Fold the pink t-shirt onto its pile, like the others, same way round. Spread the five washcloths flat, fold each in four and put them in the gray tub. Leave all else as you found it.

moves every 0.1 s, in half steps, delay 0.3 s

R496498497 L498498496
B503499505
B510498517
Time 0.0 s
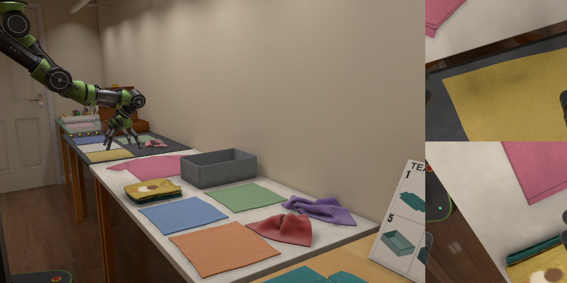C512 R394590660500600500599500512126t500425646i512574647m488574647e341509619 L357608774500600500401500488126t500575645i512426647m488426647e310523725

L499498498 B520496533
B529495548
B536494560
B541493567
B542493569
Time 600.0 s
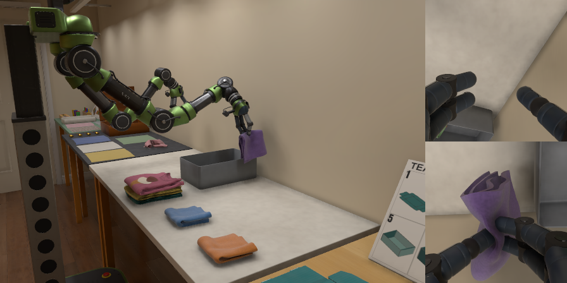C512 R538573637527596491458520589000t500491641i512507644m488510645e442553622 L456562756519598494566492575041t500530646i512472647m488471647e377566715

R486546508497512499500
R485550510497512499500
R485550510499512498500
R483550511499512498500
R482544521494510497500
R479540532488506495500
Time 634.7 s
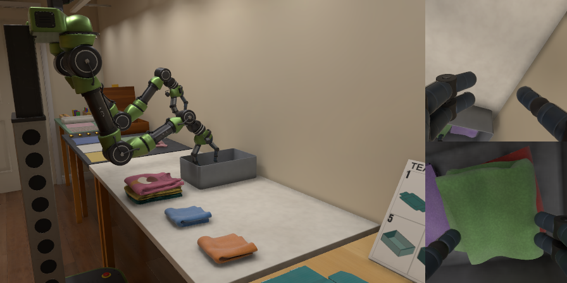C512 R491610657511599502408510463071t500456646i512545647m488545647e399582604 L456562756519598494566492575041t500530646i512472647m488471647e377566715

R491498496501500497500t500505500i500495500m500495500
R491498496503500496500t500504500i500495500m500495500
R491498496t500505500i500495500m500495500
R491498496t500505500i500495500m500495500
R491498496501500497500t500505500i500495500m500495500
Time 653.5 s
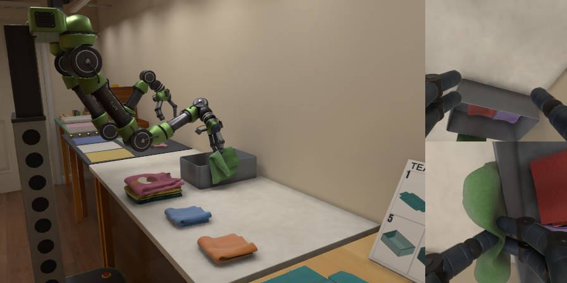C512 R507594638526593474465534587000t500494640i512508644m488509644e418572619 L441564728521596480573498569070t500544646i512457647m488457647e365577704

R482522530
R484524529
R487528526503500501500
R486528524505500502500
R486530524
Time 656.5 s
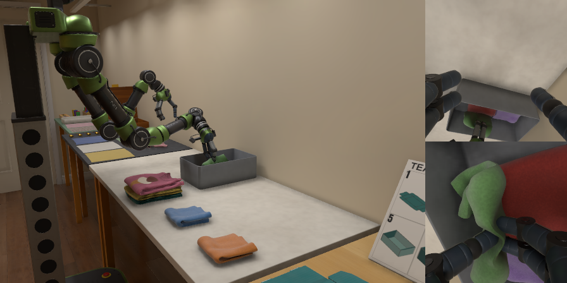C512 R499607653525594476464532588000t500494640i512508644m488509644e414572624 L441564727521596480573498569070t500544646i512457647m488457647e365576704

R483516527509500504500
R484518525509498504500
R486520521509498504500
R487522518509498504500
R489524517512500505500
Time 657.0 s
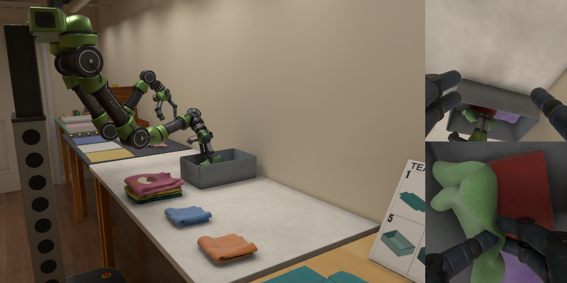C512 R495610661523596482462525589000t500494640i512509644m488509644e414571626 L441564728521596480573498569070t500544646i512457647m488457647e365576704

R490522515511500503500t500520489
R494516510508500502500
hold
Ri500480490
R497498499
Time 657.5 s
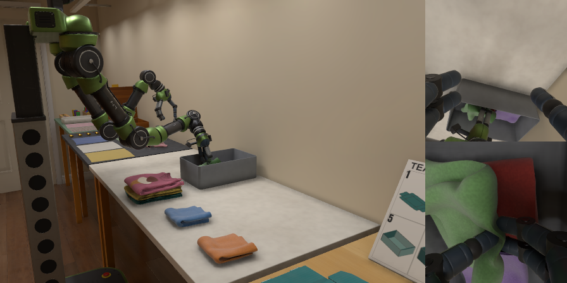C512 R493616665520597489461518590000t500494640i512509644m488509645e413572626 L441564728521596480573498569070t500544646i512457647m488457647e365576704

hold
Rm500479490
R497500499503500501500t500520488
R496504502506498503500
R497508504510498506500m500479489
R496510505513498507500
R497508504512498505500t500518490i500482491m500481491
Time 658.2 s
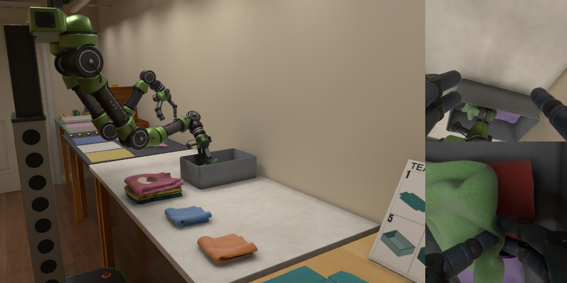C512 R492616665519598491461516590000t500494640i512509645m488509645e413572625 L441564728521596480573498569070t500544646i512457647m488457647e365576704

Rt500516492i500483492m500483492
R499502498t500514493i500485493m500485493
Rt500505499i500493497m500493497
Rt500492504i500505501m500504501
R498500496t500488504i500509501m500508501
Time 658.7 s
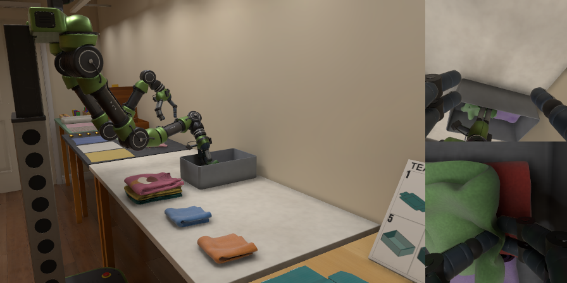C512 R492618667516599498459508591000t500494641i512509645m488509645e413572624 L441564728521596480573498569070t500544646i512457647m488457647e365576704

Rt500486505i500509501m500508501
Rt500489503
Rt500496501i500502500m500502500
Rt500499500
R499498498t500497500i500502500m500502500
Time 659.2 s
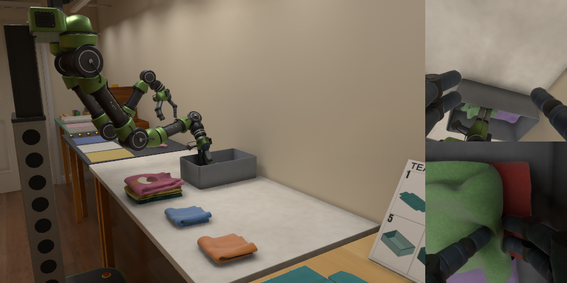C512 R492619666516599498459508591018t500482645i512517646m488517647e413573624 L441564728521596480573498569070t500544646i512457647m488457647e365576704

hold
R500498496t500493500i500505500m500505500
hold
hold
Ri500501500
R499496498
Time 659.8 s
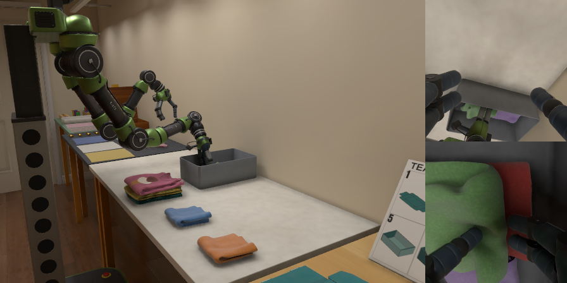C512 R492618666516599498459508591028t500475646i512521646m488521647e413573624 L441564728521596480573498569070t500544646i512457647m488457647e365576704

R499488498t500500499
R499480498t500501499
R499476498t500502500
R497476499t500502500
R498476501
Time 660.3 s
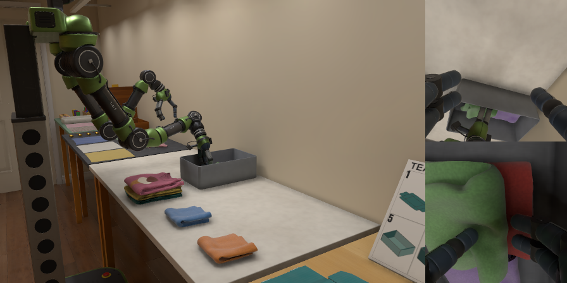C512 R492617666516599498459508591032t500473645i512523646m488523647e413573624 L441564728521596480573498569070t500544646i512457647m488457647e365576704

R498476501t500501500
R498476501
R500470496500498500500t500499500i500502500m500502500
R500458488497494499500
R502446483496490497500t500497500i500503500m500503500
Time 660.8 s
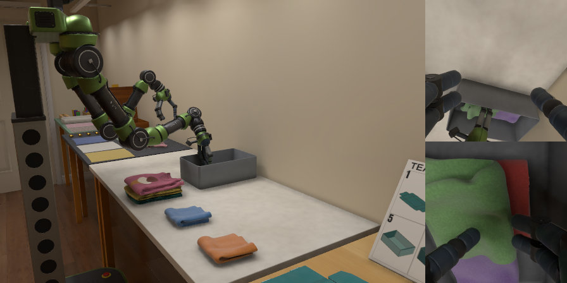C512 R492612666516599498459508591030t500475645i512523646m488523647e413572624 L441564728521596480573498569070t500544646i512457647m488457647e365576704

R501440481496488497500
R501438481496488497500t500496500i500504500m500504500
R503440480497486499500
R502444474497482499500t500495500i500506500m500506500
R501454465496472502500i500504500
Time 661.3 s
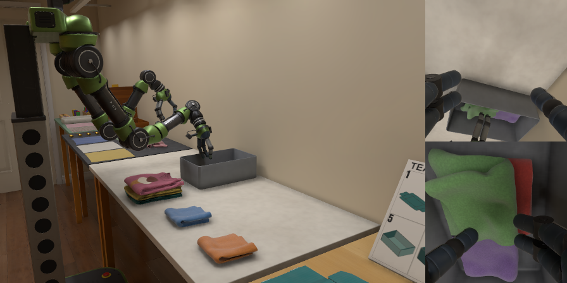C512 R493602663517598498453510588037t500472645i512526646m488526647e413572623 L441564728521596480573498569070t500544646i512457647m488457647e365576704

R500462459496466505500t500494500i500506500m500507500
R498466455496460505500
R498466455496460505500t500493500i500507500m500507500
R497466454496460505500
R500466454496460505500t500493500i500507500m500507500
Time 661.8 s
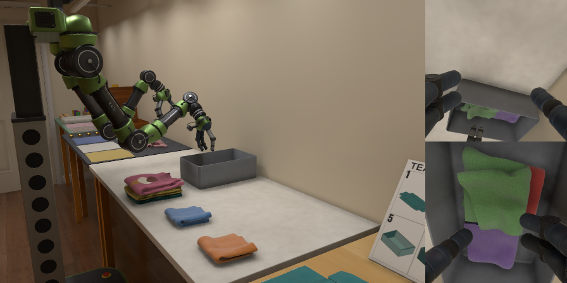C512 R493592656516599499436511576051t500465645i512533646m488534647e413574620 L441564728521596480573498569070t500544646i512457647m488457647e365576704

R499468453497458506500
R500468454497458506500t500493500i500507500m500507500
R498466455497460506500
R498472462496468505500
R498482476498480501500
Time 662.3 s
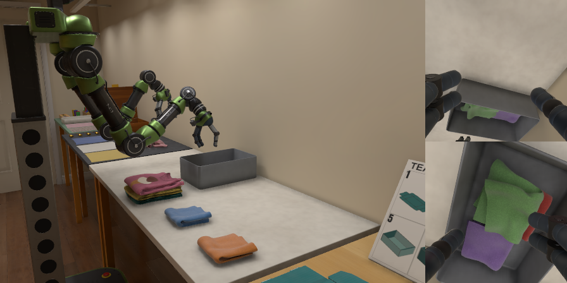C512 R493585647512599500415510552068t500457645i512542646m488542647e411577614 L441564728521596480573498569070t500544646i512457647m488457647e365576704

hold
R498496496500498500500
hold
hold
R500510504502508499500t500502500i500498500m500497500
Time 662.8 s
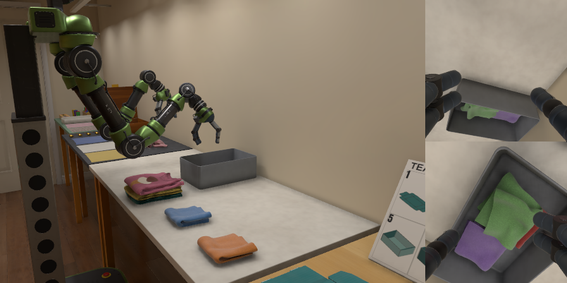C512 R493581642510600500408509539074t500454645i512545646m488545647e411577611 L441564727521596480573498569070t500544646i512457647m488457647e365576704

R501520511502518499500t500507500i500495500m500496500
R502526512504524498500t500504500i500497500m500497500
R503526514504526498500t500506500i500495500m500496500
R503528514504526498500t500516498i500487499m500486499
R503528514504526498500t500505500i500495500m500495500
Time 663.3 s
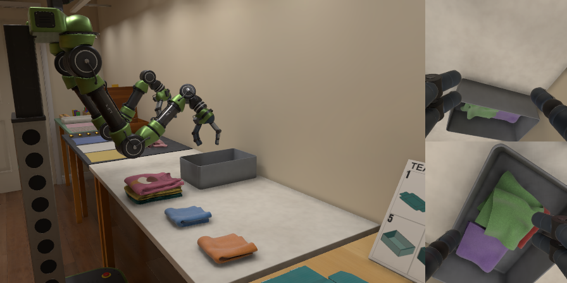C512 R494584643510599500412509546067t500458645i512542646m488543647e411577612 L441564727521596480573498569070t500544646i512457647m488457647e365576704

R503528514504528498500i500499500m500499500
R503528514504528498500t500505500i500495500m500496500
R503526514504526498500t500501500i500497500m500497500
R503526514504526498500t500506499i500495499m500494499
R503526514504526498500t500500501i500498500m500497500
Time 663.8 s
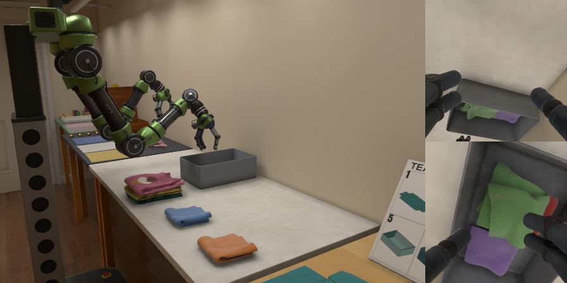C512 R495590646511599501423508563053t500466645i512535646m488536647e412577614 L441564727521596480573498569070t500544646i512457647m488457647e365576704

R503528514504526498500t500506499i500495499m500495499
R505528513504526498500t500516496i500487498m500488498
R504528511504526498500t500501500i500499500m500499500
R503536510502524499500t500506499i500495500m500495500
R501544506503520501500t500493503i500503502m500502502
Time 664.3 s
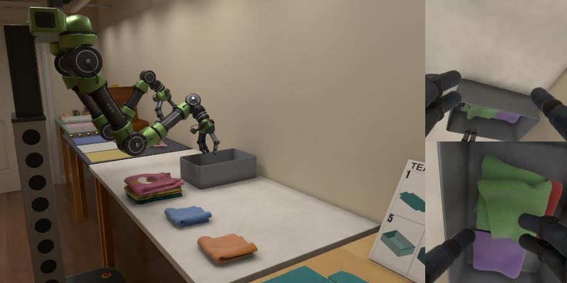C512 R496597650513599501437507577035t500475644i512527645m488527646e413576616 L441564727521596480573498569070t500544646i512457647m488457647e365576704

R500552504502516504500m500501501
R501554502503514505500t500496502m500501501
R501554502501514506500
R501552502502514504500
R501542502502510504500
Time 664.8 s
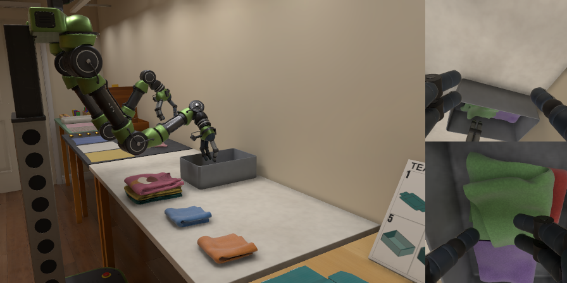C512 R497606651512599501449505586036t500473646i512526647m488526647e414575617 L441564728521596480573498569070t500544646i512457647m488457647e365576704

R500530500501506502500
R500520500
R497518499
R497518499
R497518499
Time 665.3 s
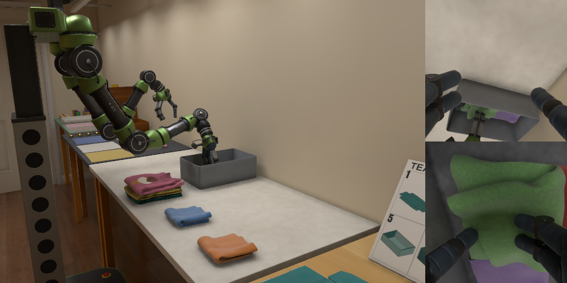C512 R497615652509600501455503589036t500473646i512526647m488526647e415574617 L441564728521596480573498569070t500544646i512457647m488457647e365576704

R499518498
R499516498
R499512498
R497506499
hold
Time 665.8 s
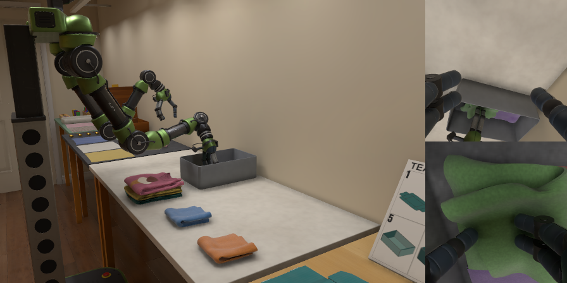C512 R497619652509600501455504589036t500473646i512526647m488526647e414575617 L441564727521596480573498569070t500544646i512457647m488457647e365576704

Ri500499500
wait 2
R499502498t500504499i500498499m500498499
R499504498t500510497i500493498m500493498
R500504496t500520493i500486496m500485496
Rt500527488i500478493m500478493
hold
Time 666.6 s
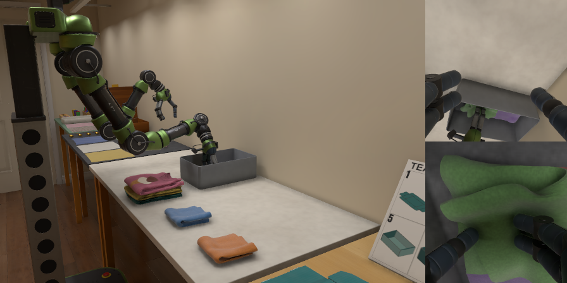C512 R497620652509600501455503589030t500477645i512524646m488524646e414575617 L441564728521596480573498569070t500544646i512457647m488457647e365576704

R499500498t500509497i500490497m500490497
Rt500505499i500494499m500494498
Rt500498503i500500501m500499501
R499500498t500492505i500504503m500503503
R501500497t500498503i500500501m500499501
Rt500506498i500494499m500493498
Rt500512495i500491497m500490496
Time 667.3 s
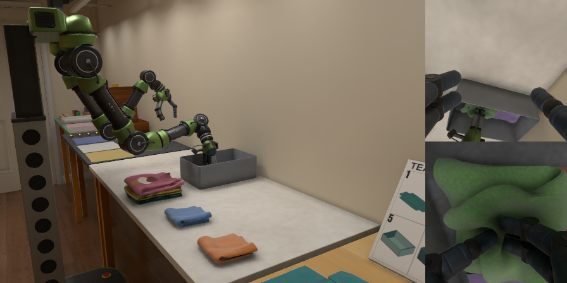C512 R497621651509600501455503589002t500492641i512512644m488512644e414575617 L441564728521596480573498569070t500544646i512457647m488457647e365576704

R499500498t500512494i500489496m500489496
R498500496t500513494i500489496m500488496
R500500496t500516491i500487494m500486494
Rt500522487i500482492m500481491
Rt500523486i500481491m500480490
Ri500481491
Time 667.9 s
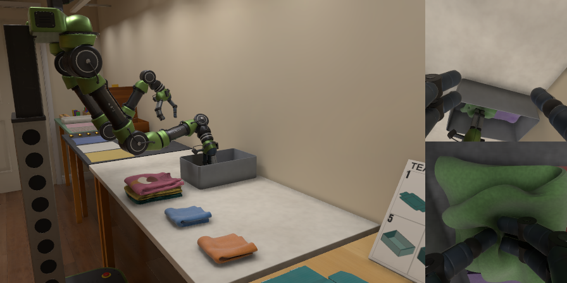C512 R497621651509600501455503589000t500493642i512509644m488509644e414575616 L441564728521596480573498569070t500544646i512457647m488457647e365576704

Ri500481491
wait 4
R498494496
R498488496
R496482497
R497482499
R496480500
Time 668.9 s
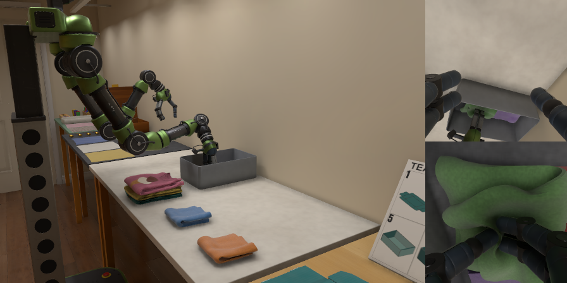C512 R498620651509600501455503589000t500494642i512508644m488508644e414575616 L441564728521596480573498569070t500544646i512457647m488457647e365576704

R495480498
R492486493500502500500
R487494489500506500500
R483498486499508498500
R481500485499508498500
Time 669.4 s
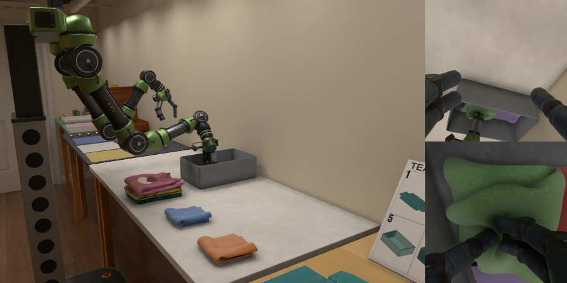C512 R497616651509600501455503589000t500494642i512508644m488508644e414575616 L441564727521596480573498569070t500544646i512457647m488457647e365576704

R480500484499508498500
R480500484500510500500
R480500484498510501500
R482500485498508501500
R487500489
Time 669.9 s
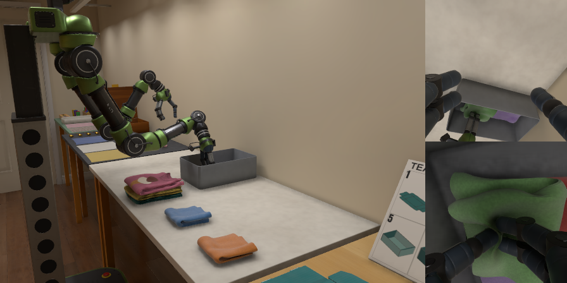C512 R493616647510600500461504592000t500494642i512508644m488508644e411577614 L441564727521596480573498569070t500544646i512457647m488457647e365576704

hold
R496498497500502500500
hold
hold
hold
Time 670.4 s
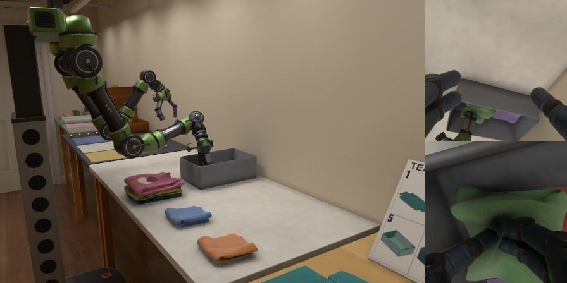C512 R491617645509600499464505593000t500494642i512508644m488508644e410577613 L441564727521596480573498569070t500544646i512457647m488457647e365576704

R496504497499498498500
R494510497496496497500
R493514495495494498500
R494514497495494498500t500521487i500482491m500482491
R494510497t500519490i500484493m500484493
R495506498t500518490i500485493m500485493
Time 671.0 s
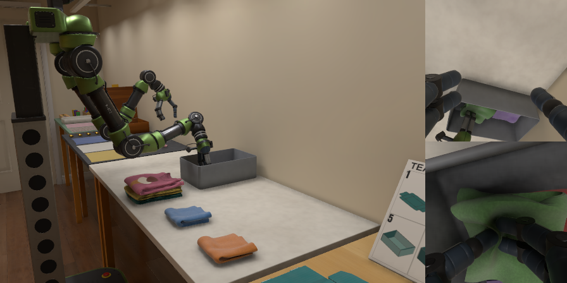C512 R491618645510599497463506593000t500494642i512508644m488508644e409578613 L441564727521596480573498569070t500544646i512457647m488457647e365576704

R496502500t500512494i500490496m500490496
Rt500499500i500501500m500501500
R496500502t500489503i500508502m500508502
Rt500488504i500509502m500509502
Rt500484504i500511502m500512502
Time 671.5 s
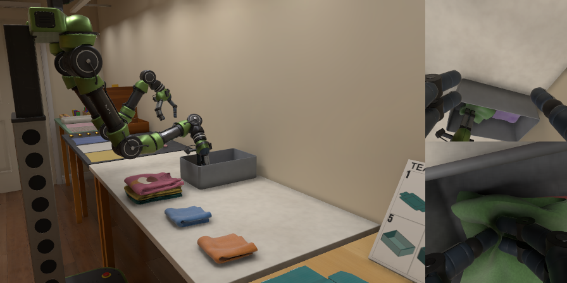C512 R490619645511599496462508592000t500493642i512509645m488509645e408578613 L441564727521596480573498569070t500544646i512457647m488457647e365576704

R498498501t500492501i500509501m500508501
R496498502t500494500i500511501m500511501
R497496504i500510500m500509500
R496488502m500508500
R498478501
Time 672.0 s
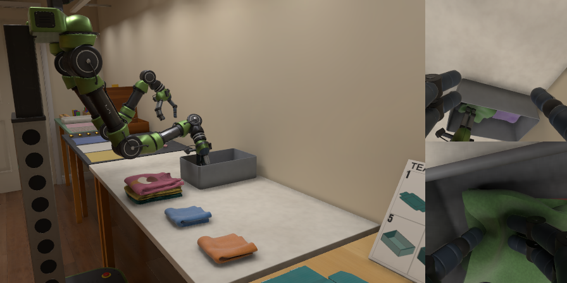C512 R490619645511599496462508592026t500478646i512521647m488520647e408578613 L441564727521596480573498569070t500544646i512457647m488457647e365576704

R498472501
R498468501i500497500m500498500
R498468501i500495500m500496500
R498466501499498498500t500497500i500498500m500499500
R500458500499490498500
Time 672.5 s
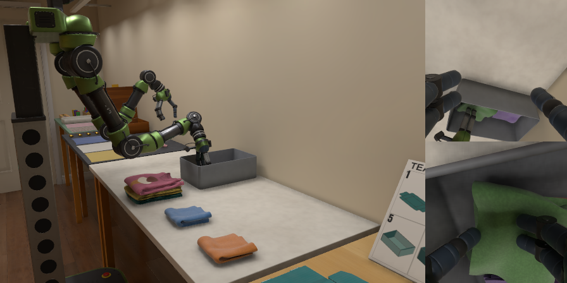C512 R489615646511599496462508592035t500476646i512528646m488528647e408578613 L441564728521596480573498569070t500544646i512457647m488457647e365576704

R502450499498480496500t500495500i500503500m500503500
R503444496500474496500t500495500i500504500m500504500
R503442496500470496500i500504500
R503440496499470494500t500495500i500506500m500505500
R502442495497468495500i500504500
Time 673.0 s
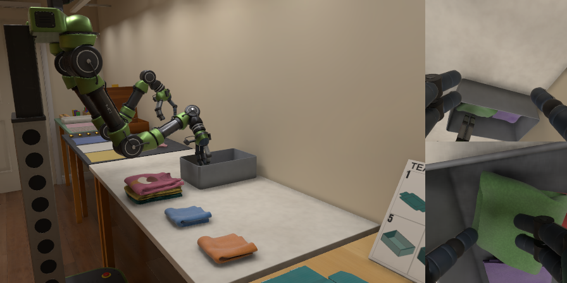C512 R490606646513599496453509588039t500471646i512527646m488528647e408578614 L441564728521596480573498569070t500544646i512457647m488457647e365576704

R501446493497466499500t500493500i500507500m500507500
R499450489496462502500t500497500i500503500m500504500
R500454487497460504500t500492500i500508500m500508500
R499456485496460505500t500497500i500504500m500504500
R499456485497460506500t500491500i500509500m500508500
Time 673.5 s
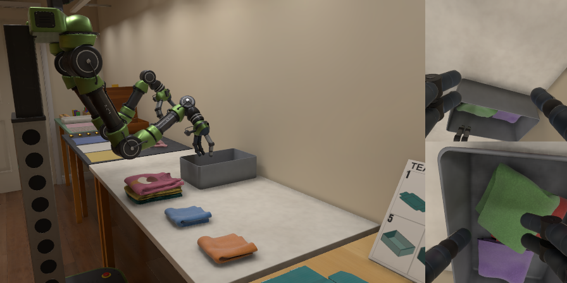C512 R491595645515599499433511574053t500464646i512534647m488535647e407578612 L441564728521596480573498569070t500544646i512457647m488457647e365576704

R497454486497460506500t500497500i500504500m500503500
R497454486497458506500t500491500i500509500m500509500
R497458486496460505500
R499470489497472504500
R499484494
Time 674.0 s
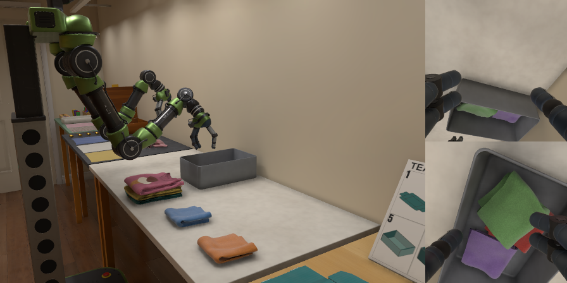C512 R490585642511599500414509550069t500456646i512543647m488542647e409578611 L441564727521596480573498569070t500544646i512457647m488457647e365576704

R499494498500496500500
hold
hold
B500499500
B499495500
B497488500
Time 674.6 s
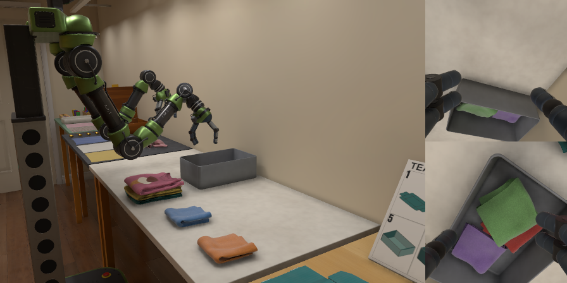C512 R491581641510600500408509539080t500451646i512548647m488548647e410578611 L441564727521596480573498569070t500544646i512457647m488457647e365576704

B495481500
B494475499
B493470499
B492464499
B490458500
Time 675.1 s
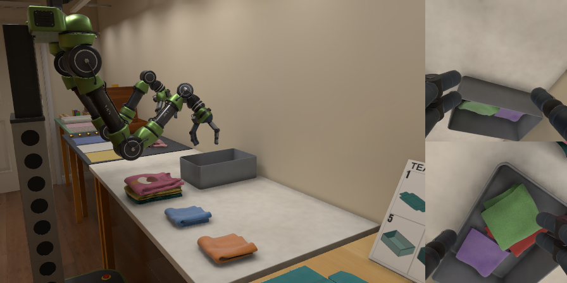C512 R492581634510600500408509539080t500451646i512548647m488548647e411578603 L443564720521596480573498569070t500544646i512457647m488457647e367576697

B489453500
B488449499
B487445498
B486441499
B485437499
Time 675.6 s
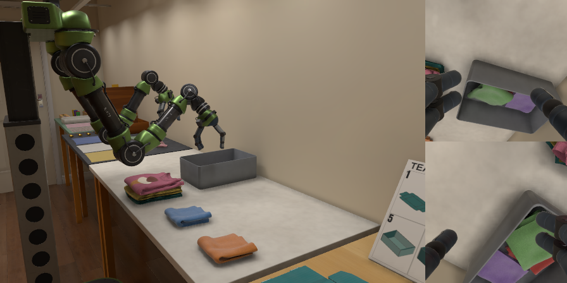C512 R498581610510600500408509539080t500451646i512548647m488548647e417578580 L449564697521596480573498569070t500544646i512457647m488457647e373576674

B485435499
B484432499
B483430499
B483429499
B483429498
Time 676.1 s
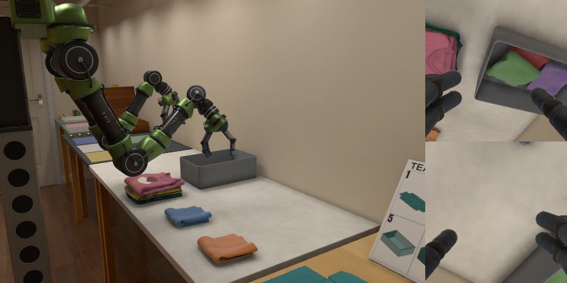C512 R507581575510600500409509540080t500451646i512548647m488548647e426578545 L458564662521596480573498568070t500544646i512457647m488457647e382576640

B483429498
R497498499 B483429499
B484430499
B484431499
B485433499
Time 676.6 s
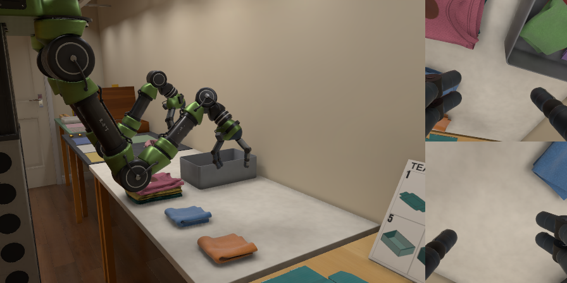C512 R516581536510600500409509540080t500451646i512548647m488548647e435578506 L468564623521596480573498568070t500544646i512457647m488457647e391576601

B485436499
B486439499
B486443499
B487447499
B488452499
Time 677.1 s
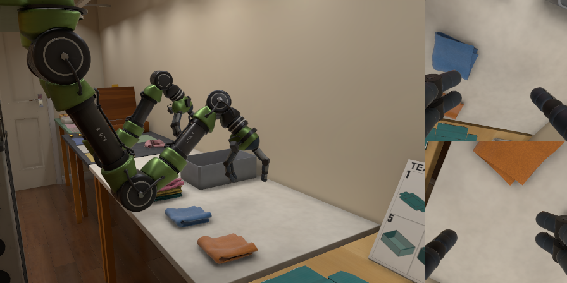C512 R525581499510600500409509541080t500451646i512548647m488548647e443578471 L477564587521596480574498568070t500544646i512457647m488457647e400576565

B490457499
B491462499
B493467499
B494473500
B495479500
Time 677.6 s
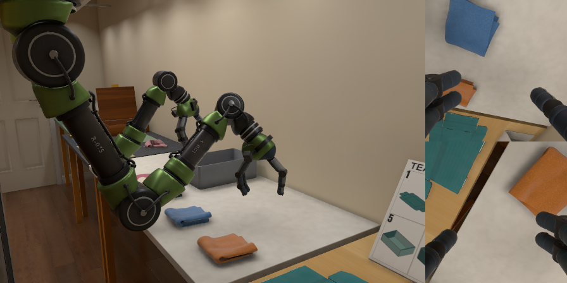C512 R531581473510600500409509541080t500451646i512548647m488548647e449578445 L483564561521596480574498567070t500544646i512457647m488457647e406576540

B496485500
B498492500
hold
hold
L497500504
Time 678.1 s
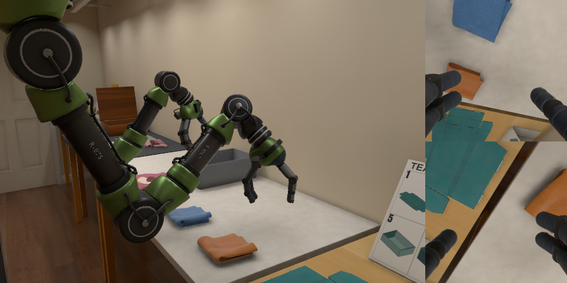C512 R533581463510600500409509541080t500451646i512548647m488548647e452578435 L486564550521596480574498567070t500544646i512457647m488457647e409576530

hold
hold
R480506502499488498500t500501500 L486516496505502502500
R462516509499474498500t500500499i500499500m500499500 L473534496511506503500
R447522515498466496500t500504500i500496500m500497500 L462548498514508504500
